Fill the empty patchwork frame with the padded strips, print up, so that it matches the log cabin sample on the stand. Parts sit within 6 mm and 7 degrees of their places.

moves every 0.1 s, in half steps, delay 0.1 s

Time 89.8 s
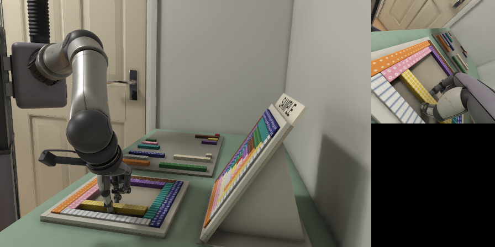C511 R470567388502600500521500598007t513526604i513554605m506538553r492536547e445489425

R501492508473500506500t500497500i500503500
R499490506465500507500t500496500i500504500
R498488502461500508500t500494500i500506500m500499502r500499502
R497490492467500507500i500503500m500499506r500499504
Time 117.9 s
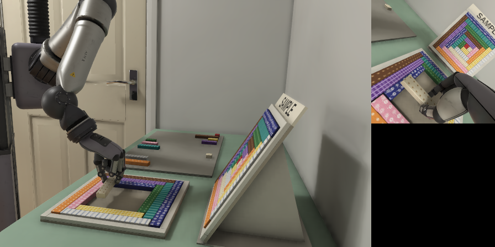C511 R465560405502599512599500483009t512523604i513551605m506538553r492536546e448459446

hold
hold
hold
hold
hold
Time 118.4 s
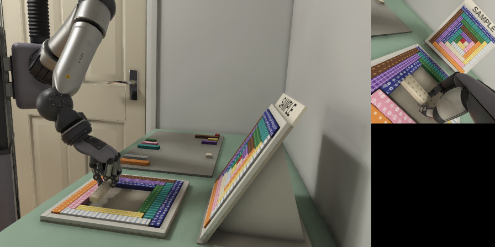C511 R463561403503599512598500479009t512523604i513551605m506538553r492536546e448460445

hold
R501500504
hold
hold
R500498502
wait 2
R502510502500502500500
R504520501
R504524497500504502500
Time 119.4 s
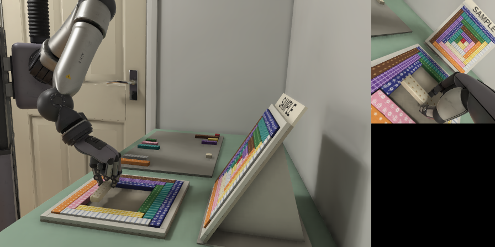C511 R464561403503599512598500479009t512523604i513551605m506538553r492536546e448461445

R501520494498502502500
R499514494492502501500
R498512500486500502500
R498510502482500503500
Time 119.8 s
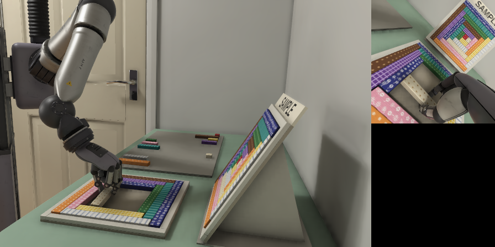C511 R464565402502599511597501477009t512523604i513551605m506538553r492536546e448463443

R499510504480500505500t501507498i501493498
R501506504487500506500t500502500i500498500
R500502502493500511500t500499500i500501500
R504496501501500522500t500498500i500502500
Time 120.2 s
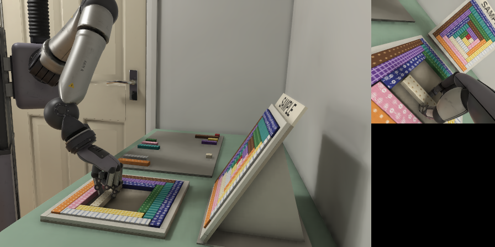C511 R464567402500600502597501477009t512523604i513552606m506538553r492536546e450463445

R504490501505500534500t500497500i500503500e512492527
R502488502508500539500t500496500i500504500e519496532
R496488501505500538500t500495500i500508500m500498503r500499504e521502531
R480492503504500528500t500498500m500497505r500499505
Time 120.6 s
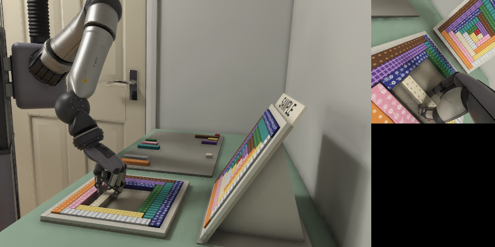C511 R464566402485599504596516477014t512520604i513555606m506538552r492536546e452461449

R467496507m500499507r500500505
R461498508r500499505
R465498509m499501505r500499504
R477500507
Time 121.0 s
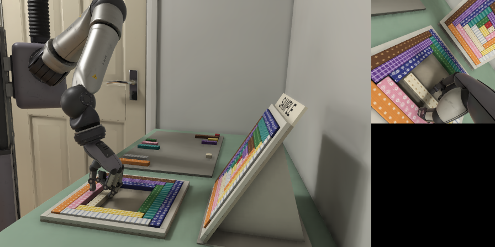C511 R460566403473596506593528478019t512518604i513561606m506536559r492535552e453462451

R486500504
R492502503m500500501r500500501
hold
hold
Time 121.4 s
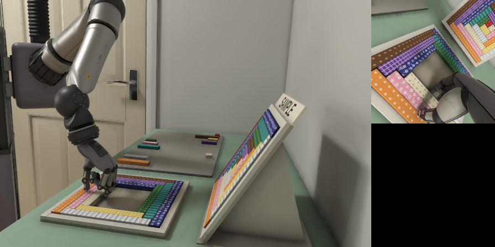C511 R457566403473596506593528478019t512518604i513562606m505537562r492534555e453461451

Ri499498499
hold
Ri500497499
R502498500
R510498499
R514492498i500497500
